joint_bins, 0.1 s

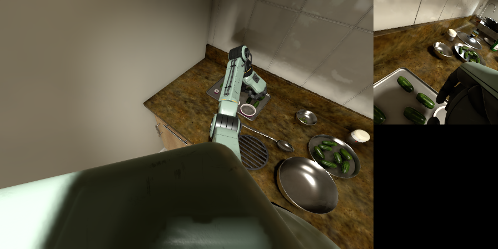R joints -61 52 59 -40 -110 94, 533 539 921, 10 10 -99, 70 -72 0, 16, tips 22 32 129, 23 81 130, 8 53 89, -14 48 80. Torso joints 560. Base. Head 76 58. Camera 46 67 1526, 13 51 -85, 97 -24 0

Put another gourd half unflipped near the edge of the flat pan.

128 127 129 128 130 128 35 128 128 128 128 128 128 128 128 128 128 128 128 128 128 128 128 128 128
